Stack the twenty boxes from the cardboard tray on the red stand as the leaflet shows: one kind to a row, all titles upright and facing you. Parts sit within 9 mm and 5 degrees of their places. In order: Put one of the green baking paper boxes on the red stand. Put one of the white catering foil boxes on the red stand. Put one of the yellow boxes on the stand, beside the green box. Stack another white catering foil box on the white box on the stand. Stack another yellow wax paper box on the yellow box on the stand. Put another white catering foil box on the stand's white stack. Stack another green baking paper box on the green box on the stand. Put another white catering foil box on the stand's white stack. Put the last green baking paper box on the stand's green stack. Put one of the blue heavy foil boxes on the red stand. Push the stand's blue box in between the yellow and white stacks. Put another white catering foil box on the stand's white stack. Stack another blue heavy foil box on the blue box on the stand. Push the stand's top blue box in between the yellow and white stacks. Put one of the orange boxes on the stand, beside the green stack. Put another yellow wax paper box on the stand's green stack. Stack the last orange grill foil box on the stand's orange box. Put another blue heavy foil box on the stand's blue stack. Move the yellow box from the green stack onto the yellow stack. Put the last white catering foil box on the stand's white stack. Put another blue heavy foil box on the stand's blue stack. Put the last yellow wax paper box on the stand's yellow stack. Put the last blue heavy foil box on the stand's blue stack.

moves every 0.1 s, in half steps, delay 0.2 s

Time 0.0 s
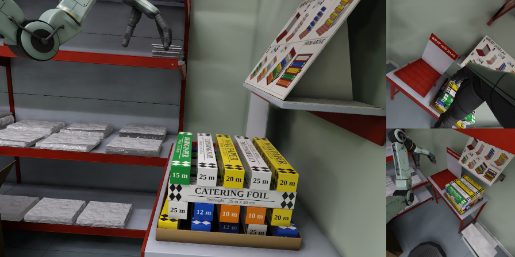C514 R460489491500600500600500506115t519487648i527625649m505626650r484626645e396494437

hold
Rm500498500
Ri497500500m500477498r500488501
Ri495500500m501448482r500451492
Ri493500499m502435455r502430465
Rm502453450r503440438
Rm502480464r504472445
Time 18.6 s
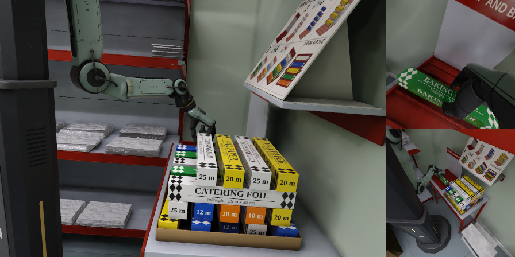C514 R517585538500598520600500498023t519529648i519588650m508554575r487552567e422517468

hold
hold
R498516501
R497532502502500499500
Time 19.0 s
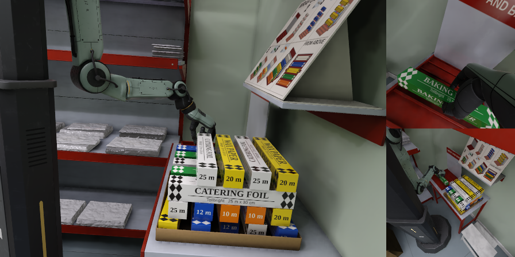C514 R517585538500598520600500498023t519529648i519588650m508554575r487552567e421517468

R497532502
R498520501t500515497i503484497
R500510500
hold
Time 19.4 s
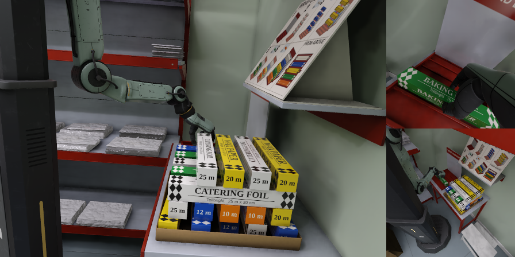C514 R517590538501598521600500498023t519529648i519588650m508554575r487552567e422517468

hold
R500500500t501512498i501488498
R500502500t500504499i500496499
Rt500499500i500501500
hold
Ri500501500
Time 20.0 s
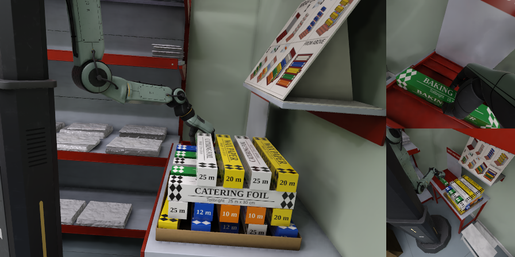C514 R517592539501598521600499498026t519526649i520589650m508554575r487552567e422517469

R500498500t500499500i500501500
R500482500t500497500i500503500
R500466497t500493500i500505500m500499504r500498504
R502460479i500504500m500498508r500497507
R504458458t501496500i500501500m500498509r500497509
R506450429m500499508r500499507
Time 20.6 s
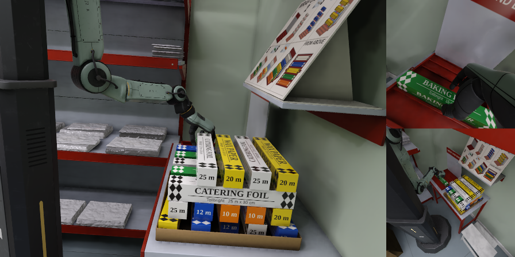C514 R517587538501598521600499498032t519522649i520593650m508553578r487551569e420517467

R506442402498500501500m500500506r500500505
R504438392497500500500r500500503
R498436391494500499500m500501502
R493438390r500500501
